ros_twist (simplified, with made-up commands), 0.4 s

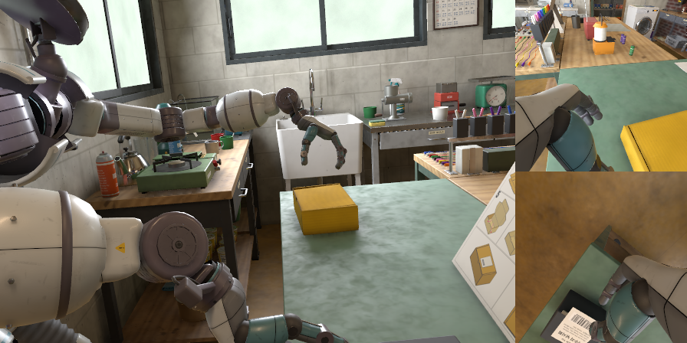R 543 -637 905, 95 -17 -25, -25 5 -97, 19, tips 21 31 153, 23 85 155, 9 54 93. L 863 292 950, -23 -47 -85, -97 17 16, 94, tips 21 0 153, 30 -115 155, 5 -115 155. Base. Camera 388 -1119 1280, 17 96 -23, 98 -20 -9

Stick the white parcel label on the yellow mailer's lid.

right_twist: {linear: {x: 0.069, y: -0.030, z: -0.013}, angular: {x: 0.00, y: 0.00, z: 0.00}}
right_gripper: {position: 0.011}
right_thumb: {thumb_x: 0.001, thumb_y: 0.012, thumb_z: 0.000}
right_index: {index_x: 0.001, index_y: -0.010, index_z: 0.000}
right_middle: {middle_x: 0.000, middle_y: 0.000, middle_z: 0.003}
left_twist: {linear: {x: 0.000, y: 0.000, z: 0.000}, angular: {x: 0.00, y: 0.00, z: 0.00}}
left_gripper: {position: 0.094}
left_thumb: {thumb_x: 0.000, thumb_y: 0.000, thumb_z: 0.000}
left_index: {index_x: 0.000, index_y: 0.000, index_z: 0.000}
left_middle: {middle_x: 0.000, middle_y: 0.000, middle_z: 0.000}
cmd_vel: {linear: {x: 0.000, y: 0.000}, angular: {z: 0.000}}
